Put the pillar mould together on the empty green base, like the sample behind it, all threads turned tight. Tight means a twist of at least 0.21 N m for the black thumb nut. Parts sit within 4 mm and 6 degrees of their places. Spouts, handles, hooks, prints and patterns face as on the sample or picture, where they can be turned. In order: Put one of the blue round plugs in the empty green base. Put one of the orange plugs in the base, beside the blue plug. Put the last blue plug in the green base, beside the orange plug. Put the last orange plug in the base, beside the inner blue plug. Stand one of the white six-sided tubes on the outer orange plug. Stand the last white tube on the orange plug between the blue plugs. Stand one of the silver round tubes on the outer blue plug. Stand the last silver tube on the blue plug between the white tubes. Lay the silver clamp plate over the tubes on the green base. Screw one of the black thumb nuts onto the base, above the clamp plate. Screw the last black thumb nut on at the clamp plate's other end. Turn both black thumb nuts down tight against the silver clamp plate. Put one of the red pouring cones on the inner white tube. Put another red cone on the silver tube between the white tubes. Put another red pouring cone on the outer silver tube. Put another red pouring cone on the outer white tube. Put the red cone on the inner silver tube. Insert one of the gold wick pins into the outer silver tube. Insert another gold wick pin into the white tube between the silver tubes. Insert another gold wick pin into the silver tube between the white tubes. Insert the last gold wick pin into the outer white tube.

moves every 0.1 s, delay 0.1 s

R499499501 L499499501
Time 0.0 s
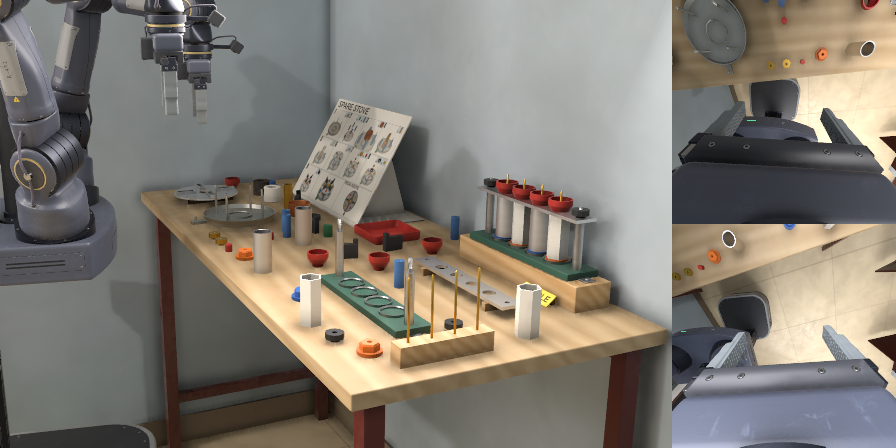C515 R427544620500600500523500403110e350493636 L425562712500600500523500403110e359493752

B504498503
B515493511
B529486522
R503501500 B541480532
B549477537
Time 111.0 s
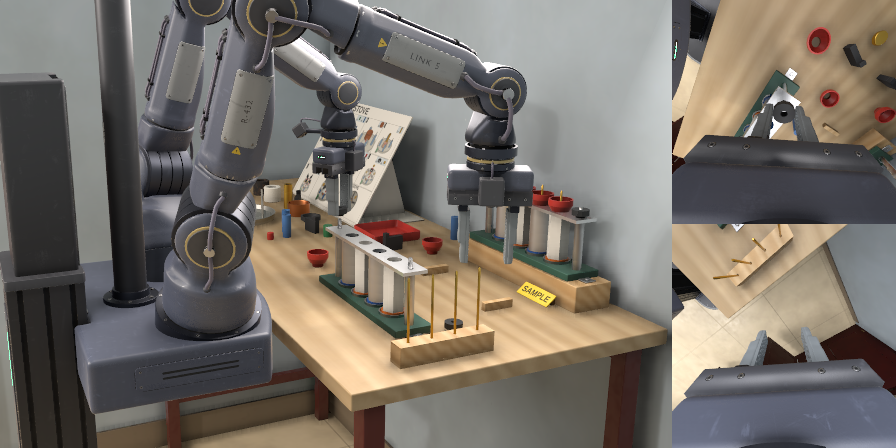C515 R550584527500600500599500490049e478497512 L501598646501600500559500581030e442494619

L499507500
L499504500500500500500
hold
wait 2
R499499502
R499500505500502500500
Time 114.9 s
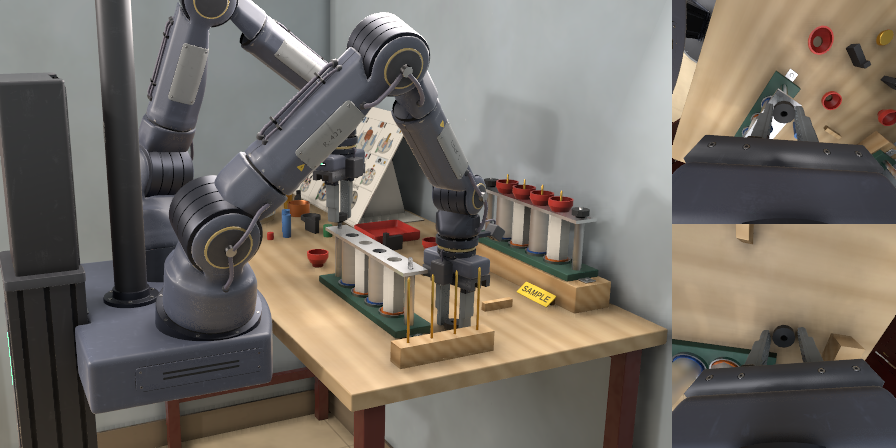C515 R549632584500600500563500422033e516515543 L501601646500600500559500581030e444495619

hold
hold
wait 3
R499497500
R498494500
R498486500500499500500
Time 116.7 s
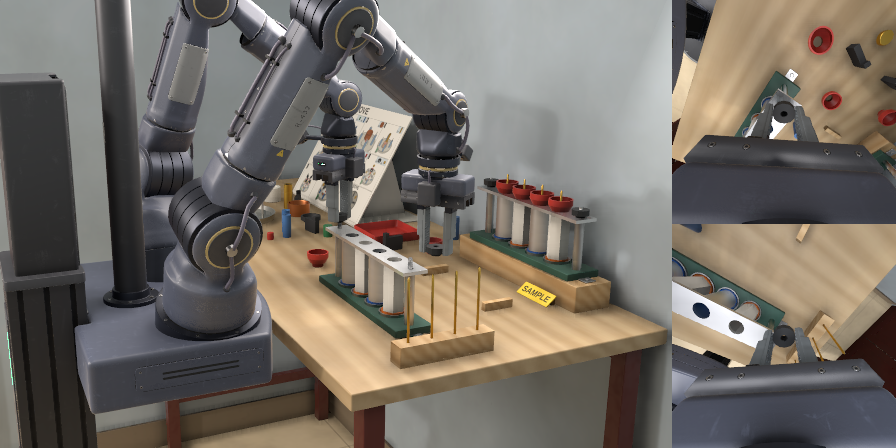C515 R539598583500600500587500452031e497501530 L501601646500600500558500581030e444495619

R484495499500482500500
R483498499500482500500
R484500499500483500500
R488501499500486500500
R490501499500489500500
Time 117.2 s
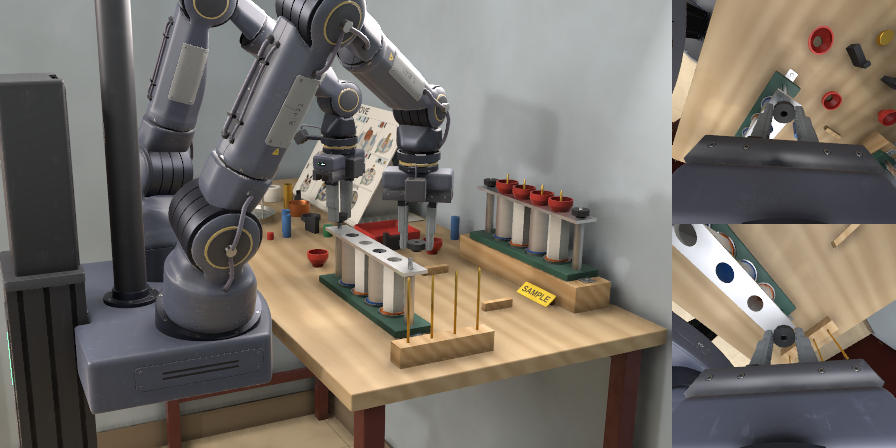C515 R531597583500600500599500484031e493499526 L501601646500600500559500581030e444495619

R494500500500494500500
R497500500
R498500500
hold
hold
hold
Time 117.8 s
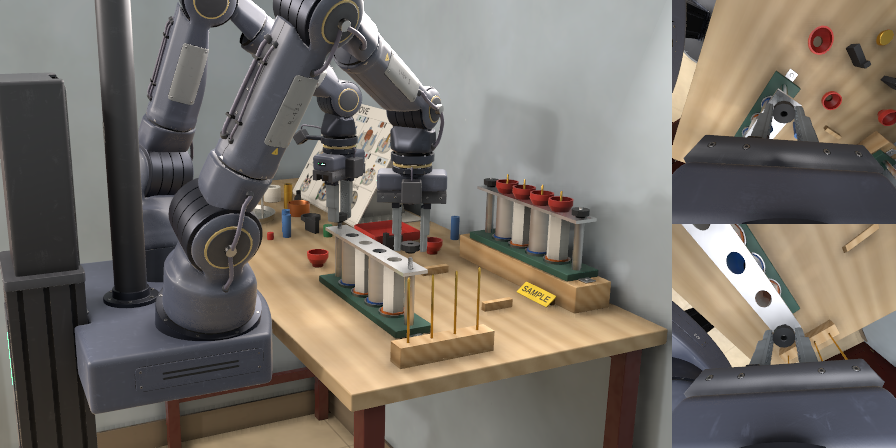C515 R529597583500600500599500489031e492499526 L501601646500600500559500581030e444495619

hold
hold
R499499500500499500500
hold
R499499500500500500500
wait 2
R499501499
R499503499
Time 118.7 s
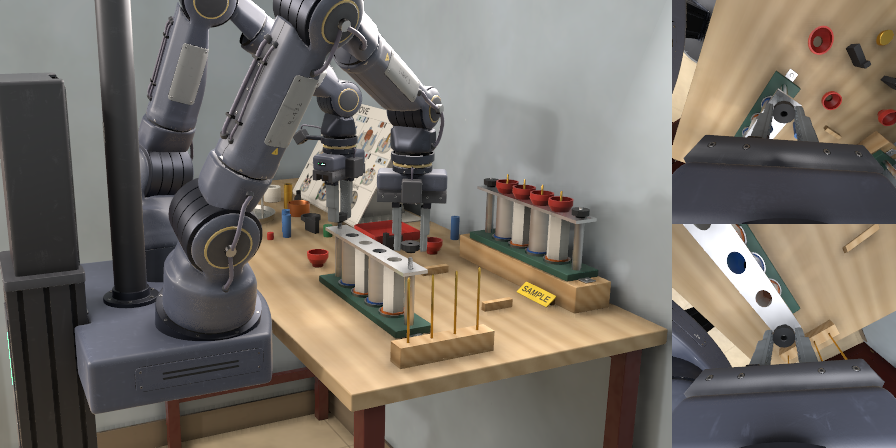C515 R529597583500600500599500490031e492499526 L501601646500600500559500581030e444495619

R499506499
R499509499499500500500
R499507499
R499504500
hold
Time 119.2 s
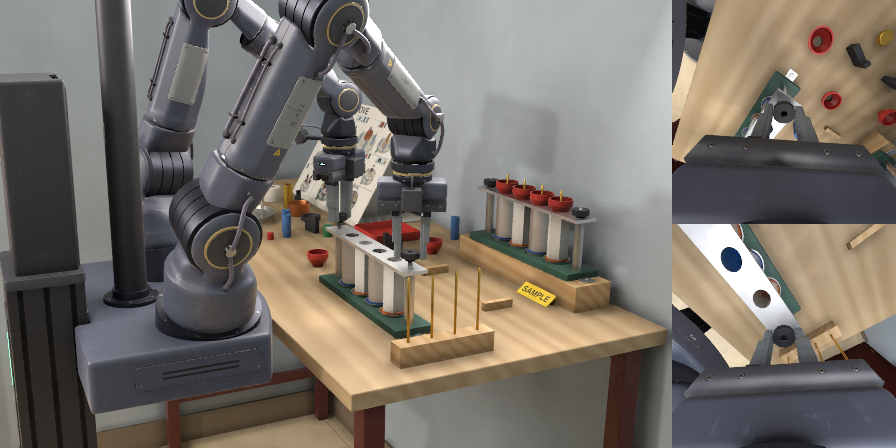C515 R529601582500600500599500490031e494500527 L501601646500600500559500581030e444495619

R499500500
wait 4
R499500499
hold
hold
hold
L499502500
L499504500
L499505500
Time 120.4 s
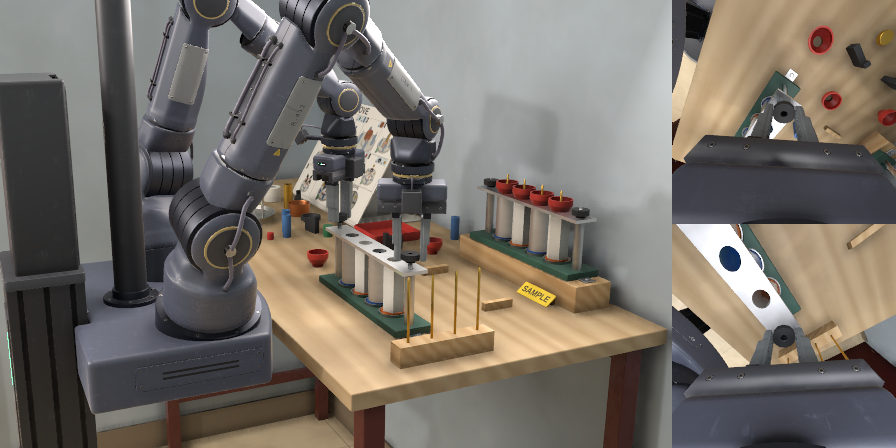C515 R529601582500600500599500490031e494500527 L501601646500600500559500581030e444495619

L499504499500502500500
L499502500500513500500
L499501500500526500500
L499501500501539500500
L499501500500549500500
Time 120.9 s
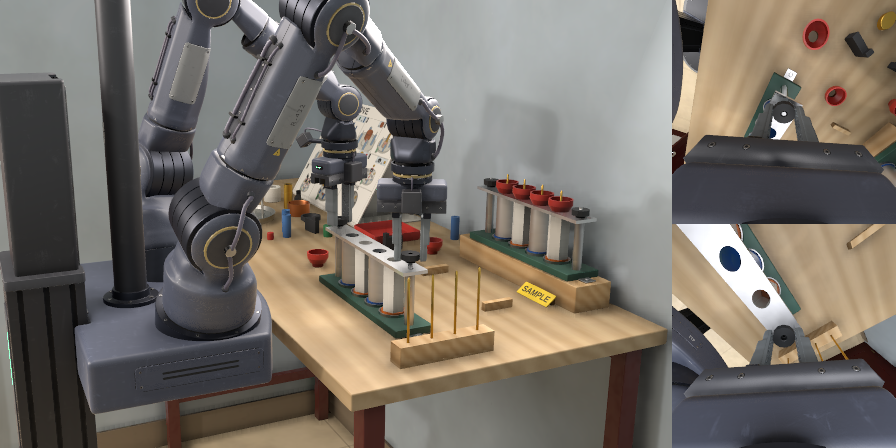C515 R529601582500600500599500490031e494500527 L501603646500600500572500569030e445495621

R499501500 L499501500500553500500
R499503500 L499501500500555500500
R499505499 L499501500500554500500
R500505499500502500500 L499501500500553500500
R499503499500513500500 L499501500500553500500
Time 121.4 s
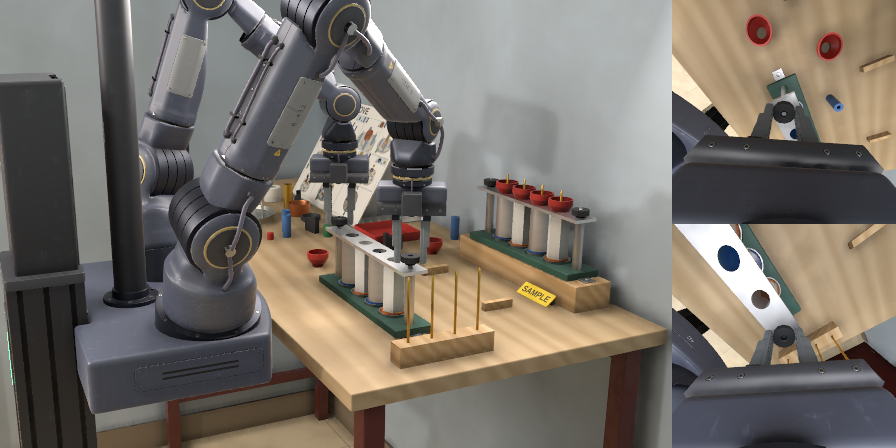C515 R529602582500600500599500490031e495500527 L501603646500600500598500483030e442494633

R499501499500526500500 L499501500500555500500
R499501499500539500500 L499501500500554500500
R499501499500548500500 L500501500500555500500
R499501499500552500500 L500501500500555500500e500502512
R500501499500552500500 L500501500500554500500
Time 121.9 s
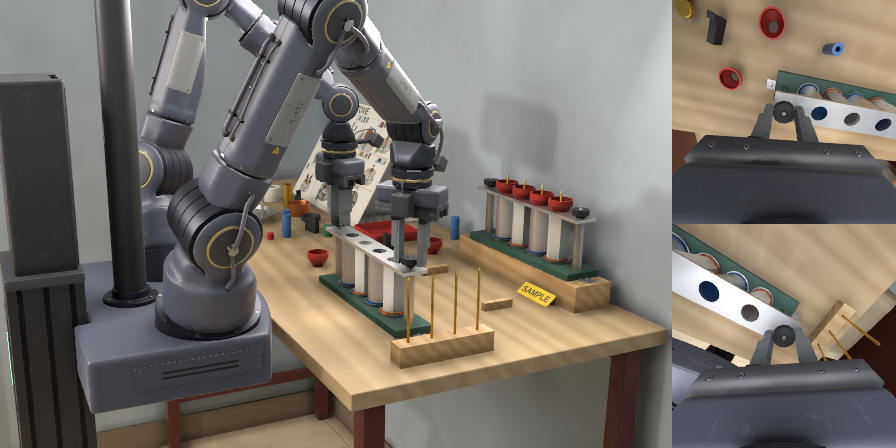C515 R529603582500600500575500434031e493499530 L501603646500600500532500405030e441494644

R500501499500552500500 L500501500500554500500
R500501499500553500500 L500501500500554500500
R500501499500553500500 L500501500500554500500
R500501499500553500500 L500501500500555500500
R500501498500553500500 L500501499500555500500
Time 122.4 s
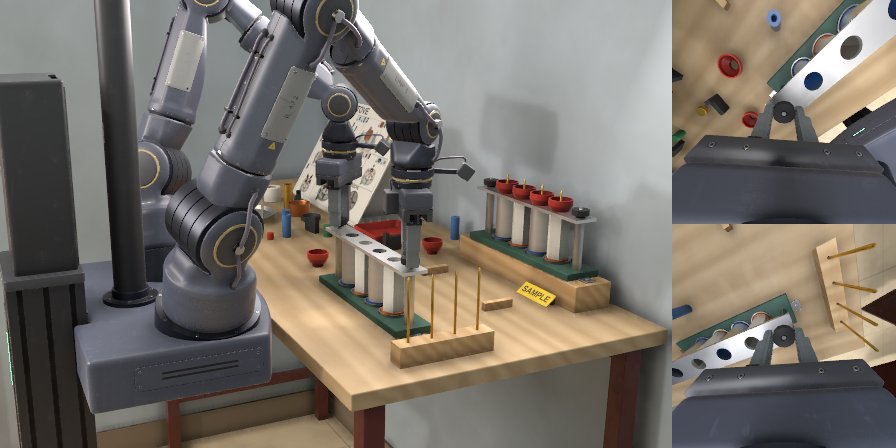C515 R529603582500600500491500400031e490497533 L501603646500600500440500420030e440496651

R500501498500553500500 L500501499500554500500
R500501498500553500500 L500501499500554500500
R500501498500552500500 L499501499500554500500
R500501498500552500500e497498505 L499501499500554500500
R500501498500553500500 L499501499500554500500
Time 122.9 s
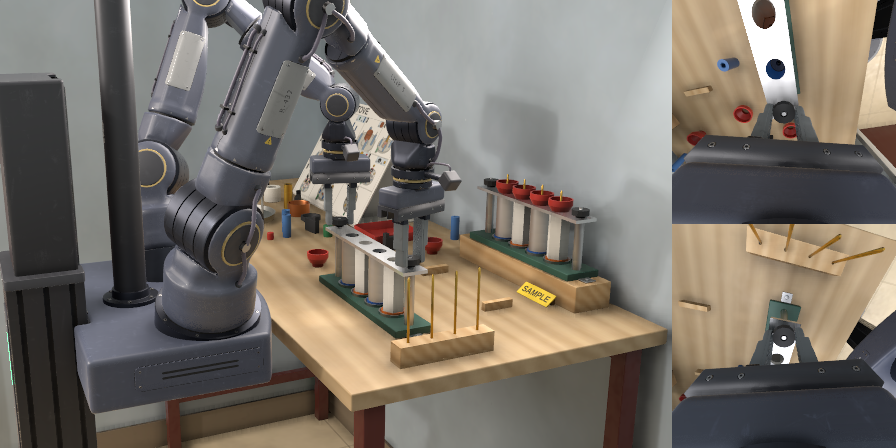C515 R529603582500600500419500441031e488496537 L501603646500600500400500495030e439497656

R500501498500553500500 L499501499500554500500
R500501498500550500500 L499501499500551500500
R500501498500538500500 L499501499500539500500e501502504
R499501498500524500500 L499501499500524500500
R499501498500511500500 L499501499500512500500
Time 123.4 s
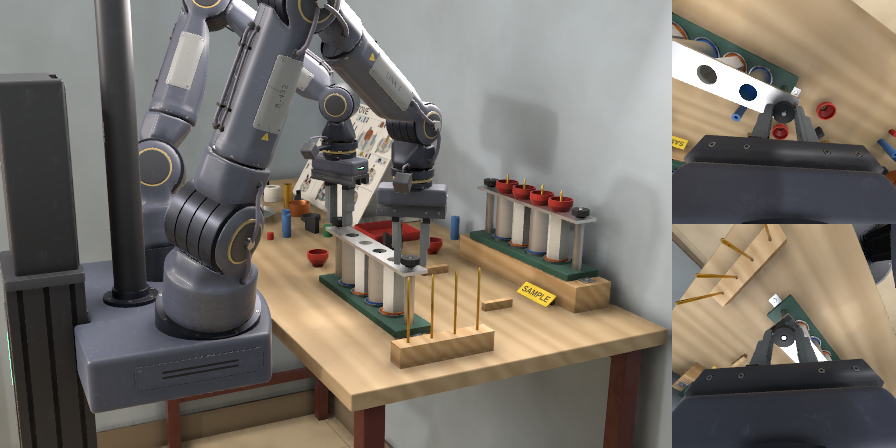C515 R530603582500600501403500523031e486495540 L501603646500600500433500575030e439498660

R499501498499504500500
hold
hold
R499501498500500500510 L499501499500500500510
R499501498500500500508 L499501499500500500509
hold
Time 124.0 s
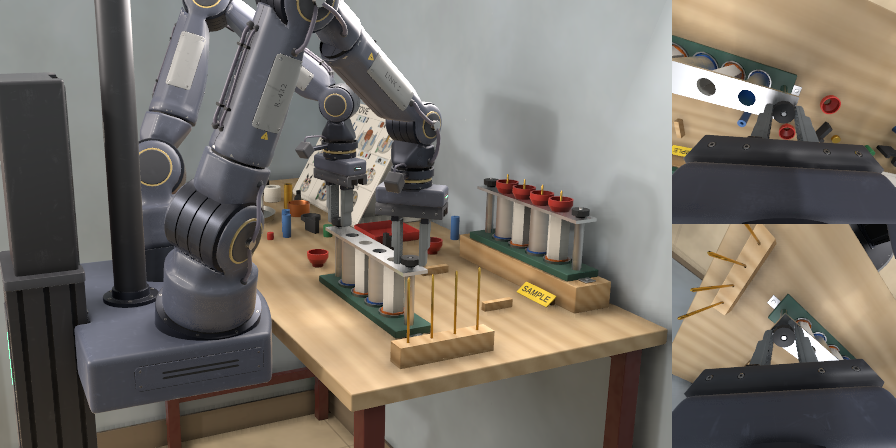C515 R530603582500600500406500533031e485495540 L501603646500600500441500581030e439498661

hold
hold
hold
R499499500500498500500 L499499500500498500500
R499499500500486500500 L499499500500486500500
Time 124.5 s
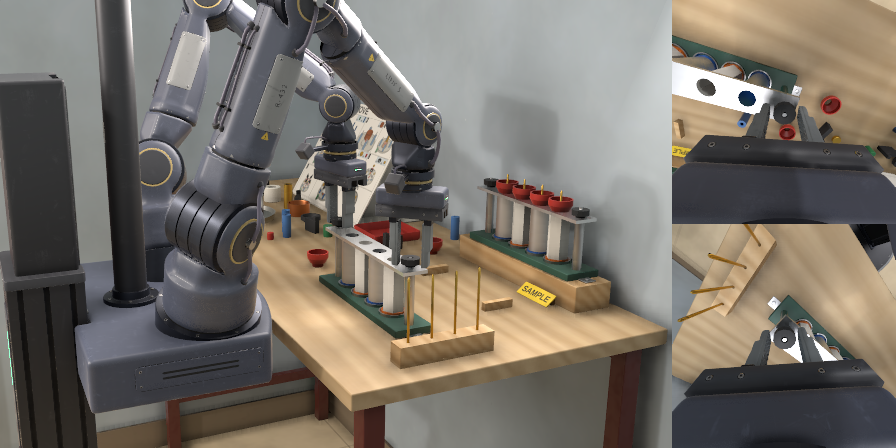C515 R530603582500600500406500533039e485495540 L501603646500600500442500581039e439498661

R500500500500472500500 L499499500500472500500
R500500499500458500500 L499500500500458500500
R500499499500449500500 L500500500500449500500
R499499500500445500500 L500499499500445500500
R499499500500443500500 L500499499500443500500
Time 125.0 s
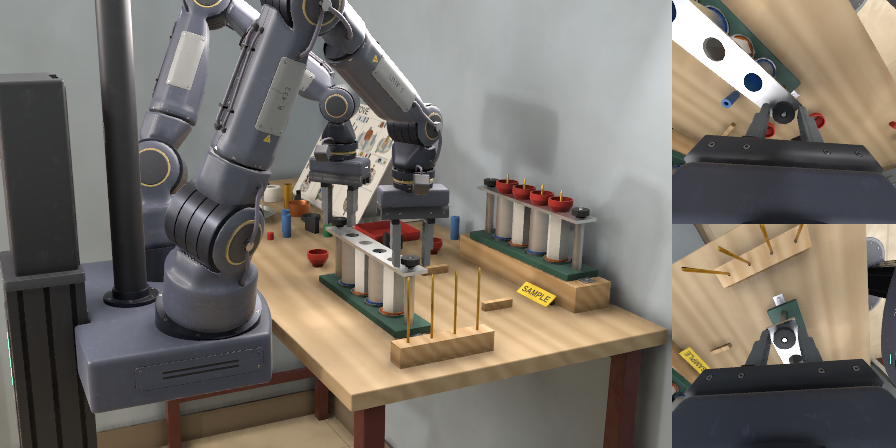C515 R530603582500600500403500477039e487496538 L501603646500600500407500537039e440498658

R499500500500443500500 L499499500500443500500
R499500500501444500500 L499500500500444500500
R499500500500444500500 L499500500500444500500
R499499500500444500500 L499499500500443500500e503497485
R499499500500444500500 L499499500500444500500
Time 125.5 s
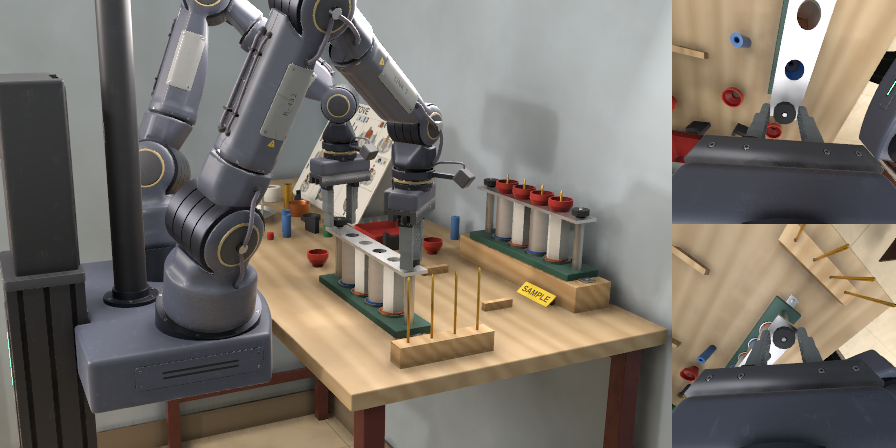C515 R530603582500600500480500402039e491497533 L501603646500600500428500431039e440495651

R499499500500443500500 L499499500500444500500
R499500500500444500500 L499500500500444500500
R499500500500443500500 L499499500500443500500
R499499499500443500500 L498499500500443500500
R499499500500444500500 L498499499500444500500
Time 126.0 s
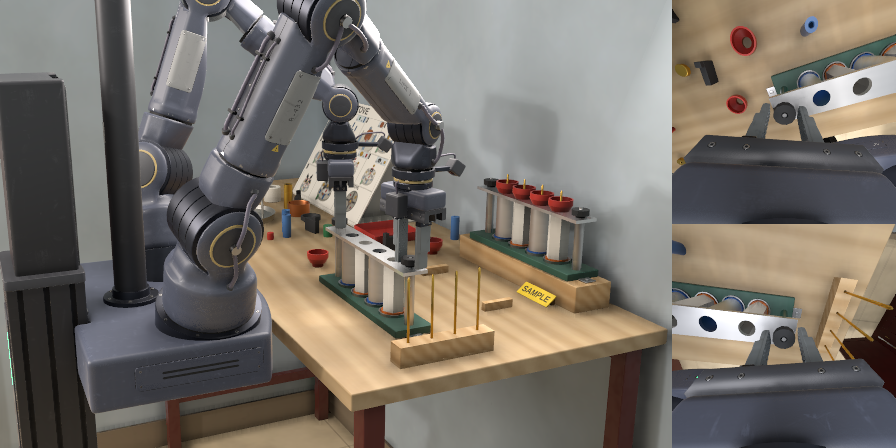C515 R530603582500600500567500426039e493499530 L501603647500600500513500401039e441494645

R499499500500444500500 L499500499500444500500
R499500500500444500500 L499500500500444500500e505500479
R499500499500443500500 L499499500500443500500
R499499499500444500500 L499499499500444500500
R499499500500443500500 L499499500500444500500
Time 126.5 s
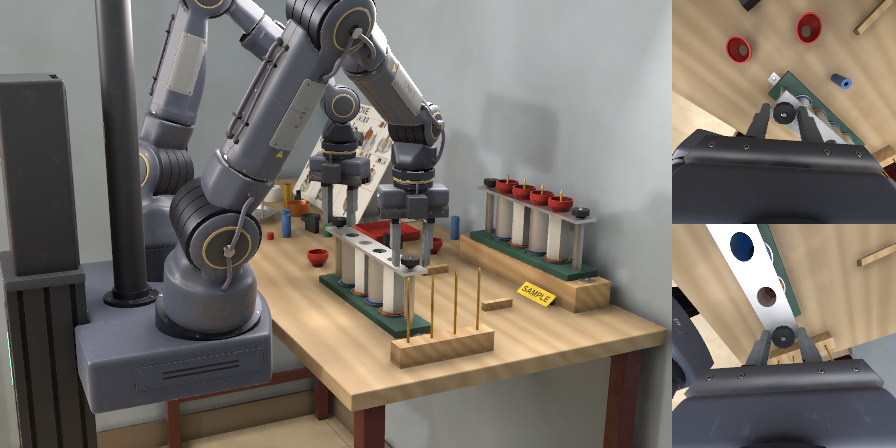C515 R530603582499600500598501520039e496501527 L501603646500600500592500460039e442494636

R499499500500444500500e508506491 L499500500500444500500
R499499500500443500500 L499500500500443500500
R499500500501444500500 L499499500500444500500
R499500500501443500500 L499499500500444500500
R499499499500444499500 L499500500500445500500
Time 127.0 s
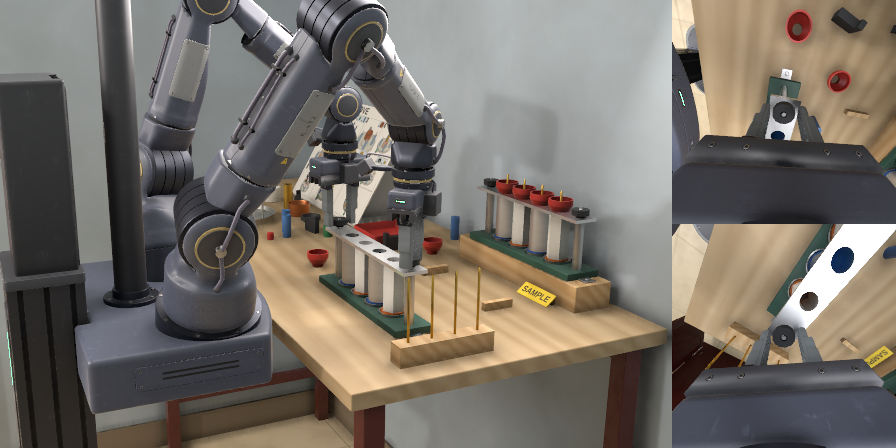C515 R530603582500600500532500595039e500504522 L501603646500600500580500559039e445495624

R499499500500443499500 L499500500500443500500
R499499500500446500461 L499499500501445500461
R499499500500460500500 L499499500501460500500
R499499500500475500500 L499500500500476500500
R499500500500489500500 L499500500500489499500
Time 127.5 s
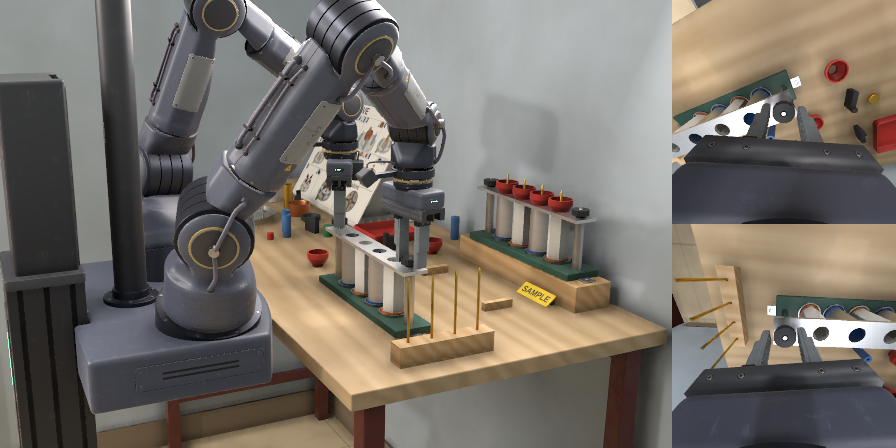C515 R530603582500600500439500580031e503507518 L501603646500600500496500600030e449499609

hold
L499500500500500500500
hold
hold
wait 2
R499500499500514500500 L499500500500514500500
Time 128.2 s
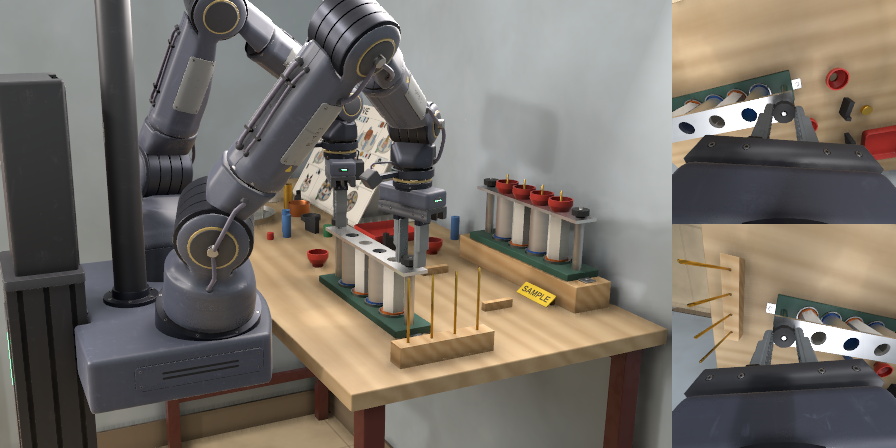C515 R530603582500600500435500576031e503507518 L501603646500600500490500599030e449499608

R499500499500529500500 L499500500500529500500
R499500499500542500500 L499500500500542500500
R499500499500551500500 L499500500500551500500
R499500499500557500500 L499500500500556500500
R499500499500557500500 L499500500500556500500
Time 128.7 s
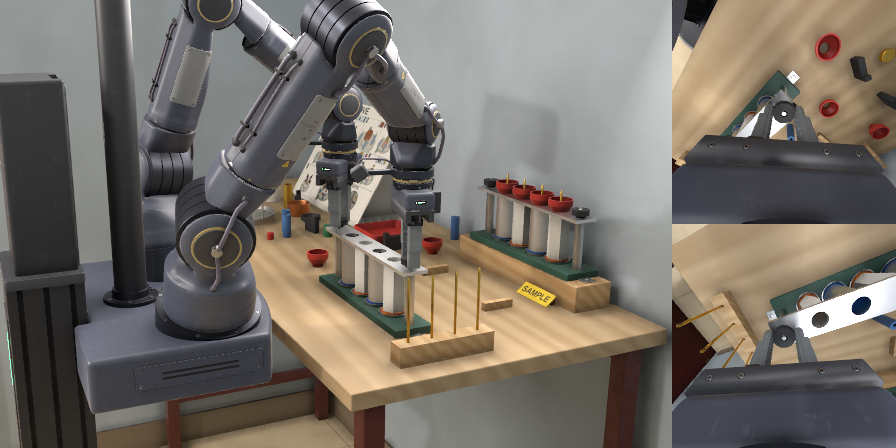C515 R530603582500600500496500600031e501505521 L501603646500600500555500584030e446496617

R499500499500557500500 L499500501500556500500
R499500499500556500500 L499500501500556500500
R499500499500558500500 L499500501500557500500
R499500499500558500500 L499500501500557500500
R499500499500558500500 L499500501500557500500
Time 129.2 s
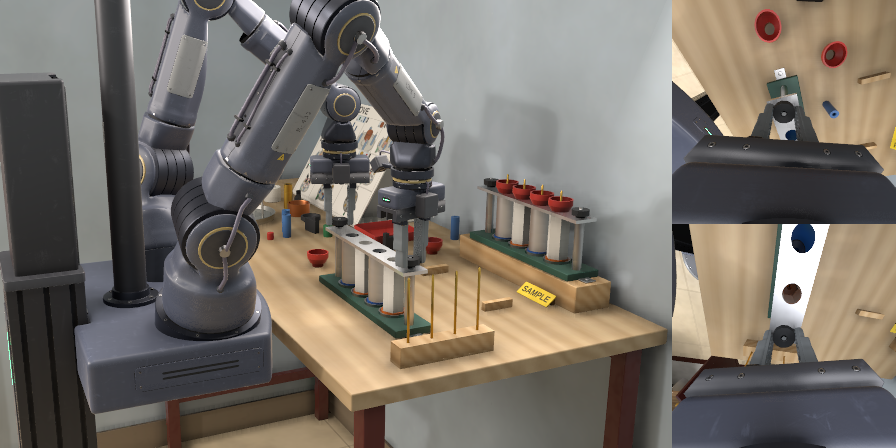C515 R530603582500600500589500545031e497501525 L501603646500600500599500487030e442494634

R499500499500557500500 L499500501500557500500
R500500500500557500500 L500500501500558500500
R500500500500556500500 L500500501500556500500e500501513
R500500500500557500500 L500500501500556500500
R500500500500558500500 L500500500501557500500
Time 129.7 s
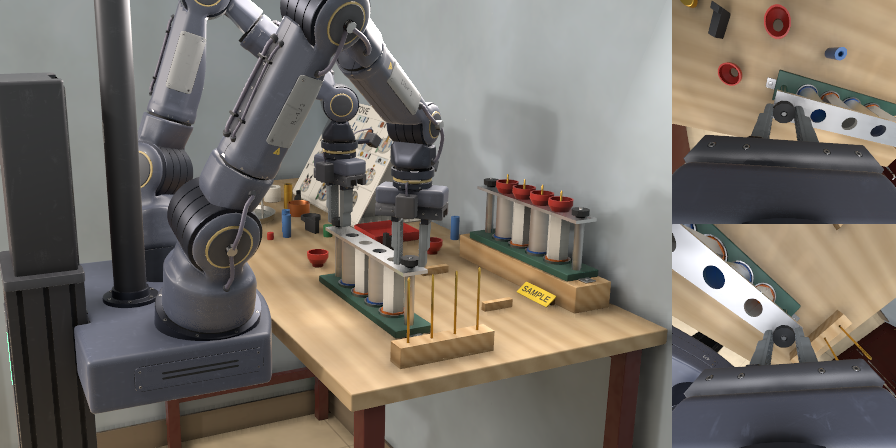C515 R529603582500600500584500446031e494499529 L501603646500600499538500407030e441494643

R500500500500556500500e496498504 L500500500500556500500
R500500500500557500500 L500500500500557500500
R500500500500557500500 L500500500500557500500
R500500500500557500500 L500500500500557500500
R500500499500557500500 L500500500500556499500
